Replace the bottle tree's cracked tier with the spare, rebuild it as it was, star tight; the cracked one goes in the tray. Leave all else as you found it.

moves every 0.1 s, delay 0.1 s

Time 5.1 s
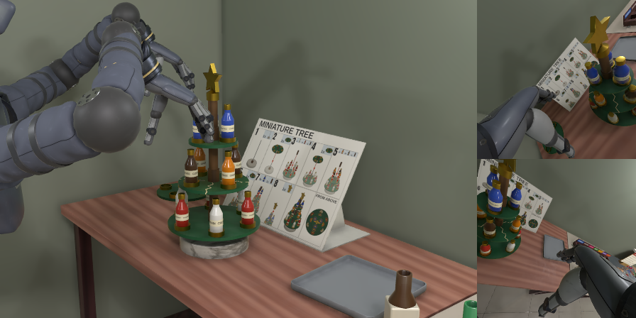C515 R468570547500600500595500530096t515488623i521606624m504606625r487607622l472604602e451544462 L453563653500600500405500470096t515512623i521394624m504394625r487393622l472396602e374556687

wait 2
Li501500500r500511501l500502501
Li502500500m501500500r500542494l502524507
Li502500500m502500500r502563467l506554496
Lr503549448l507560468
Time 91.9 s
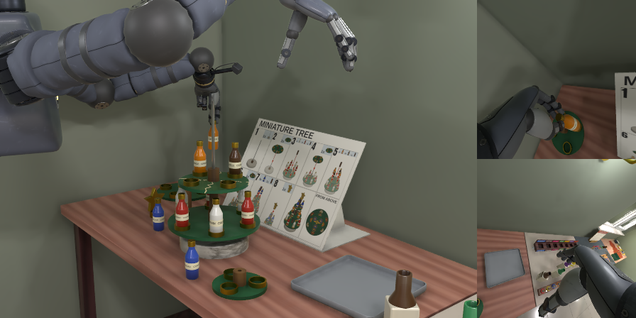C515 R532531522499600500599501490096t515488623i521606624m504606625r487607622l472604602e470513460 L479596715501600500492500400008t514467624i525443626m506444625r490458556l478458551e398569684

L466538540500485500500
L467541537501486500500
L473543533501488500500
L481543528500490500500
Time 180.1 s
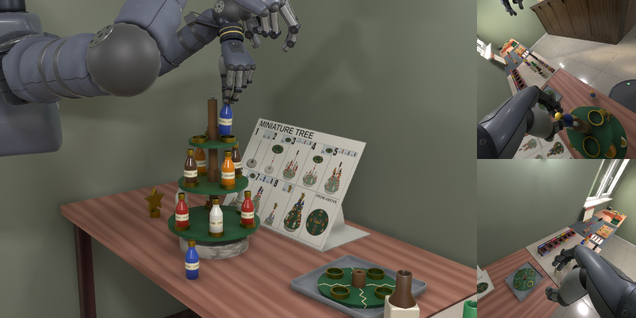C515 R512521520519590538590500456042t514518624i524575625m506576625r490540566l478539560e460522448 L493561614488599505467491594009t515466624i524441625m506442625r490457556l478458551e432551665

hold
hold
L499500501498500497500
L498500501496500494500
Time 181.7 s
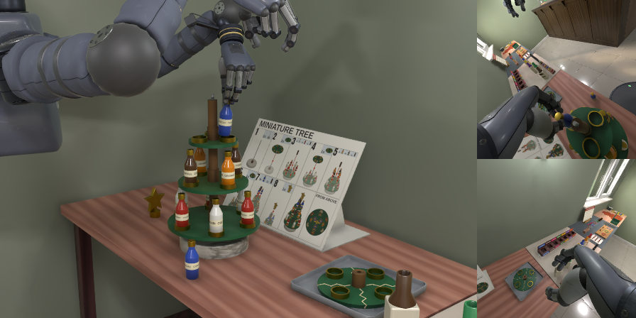C515 R512521520519590538590500456042t514518624i524575625m506576625r490540566l478539560e460522448 L493561614489599502467494594009t515466624i524441625m506442625r490457556l478458551e432552665

L499506501
L499507501
L500507500
L501508500
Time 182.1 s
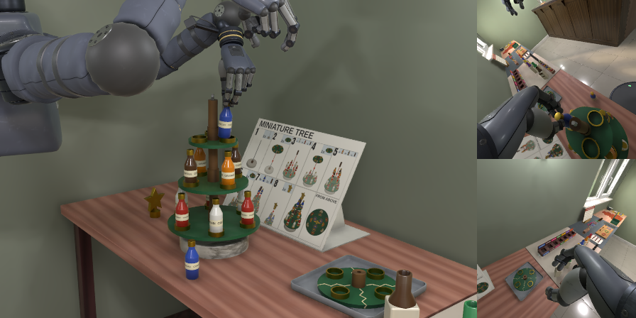C515 R512521520519590538590500456042t514518624i524575625m506576625r490540566l478539560e460522448 L492563614489599502467494594009t515466624i524441625m506442625r490457556l478458551e431553665

L500508501
hold
hold
hold
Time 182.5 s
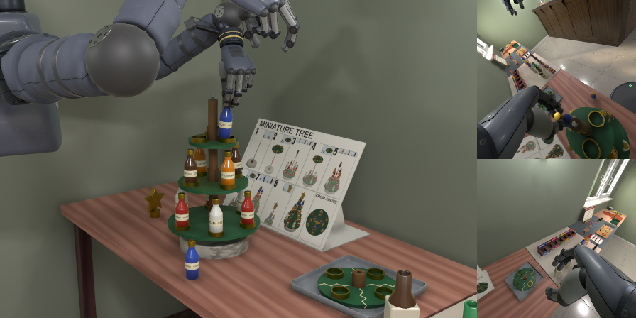C515 R512521519519590539590500456042t514518624i524575625m506576625r490540566l478539560e460522448 L493563613489599502467494594009t515466624i524441625m506442624r490457556l478458551e431553665

hold
L500504501
L500502501
L500500502
L500499502
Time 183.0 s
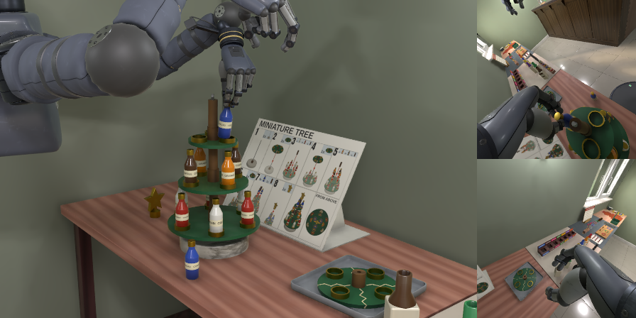C515 R512521520519590539590500456042t514518624i524575625m506576625r490540566l478539560e460522448 L493563614489599502467494594009t515466624i524441625m506442624r490457556l478458551e431553665

L499499501
L499499500
hold
hold
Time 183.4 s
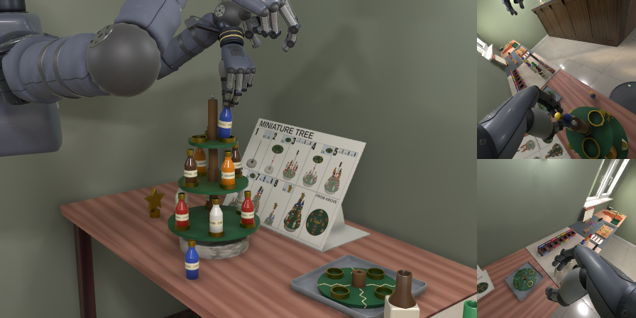C515 R512521520519590538590500456042t514518624i524575625m506576626r490540566l478539560e460522448 L493563614488599502467494594009t515466624i524441625m506442625r490457556l478458551e431553665

L499498500499500497500
L498496501498500494500
L497495501497500493500
L498495501497500494500
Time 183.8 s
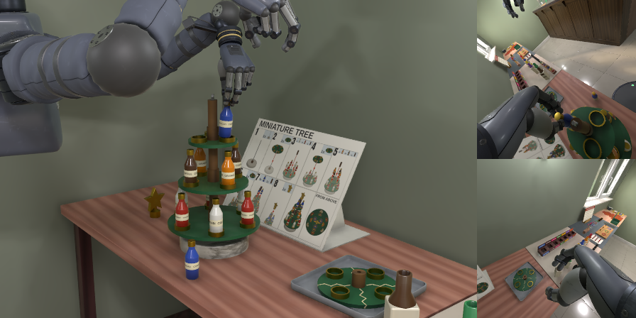C515 R513521520519590539590500456042t514518624i524575625m506576626r490540566l478539560e460522448 L493563614491600502467496594009t515466624i524441625m506442625r490457556l478458551e430554666

L499497501498500496500
hold
hold
hold
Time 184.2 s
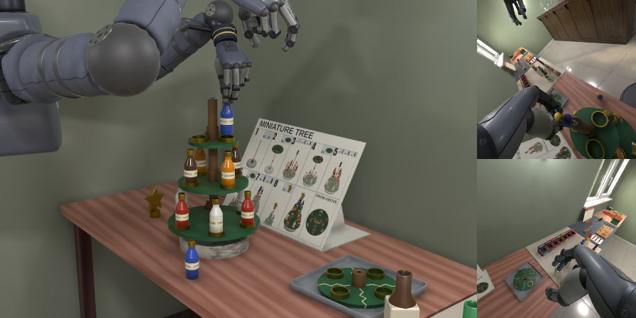C515 R512521520519590538590500456042t514518624i524575625m506576625r490540566l478539560e460522448 L492561614499600498467501594009t515466624i524441625m506442625r490457556l478458551e428555668

hold
L500501499
L501502499
L501505500
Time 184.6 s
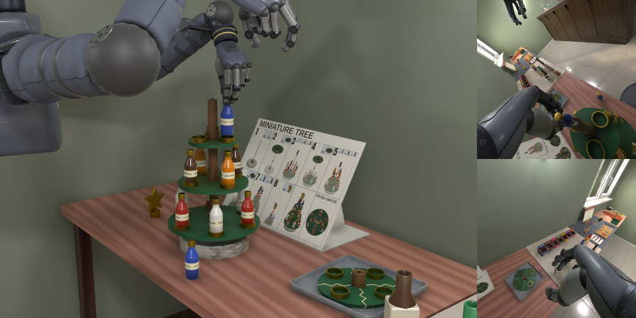C515 R512521520519590538590500456042t514518624i524575625m506576625r490540566l478539560e460522448 L492561614499600498467501594009t515466624i524441625m506442625r490457556l478458551e428555668

L500507500
L500508500
L499506500
L499504500
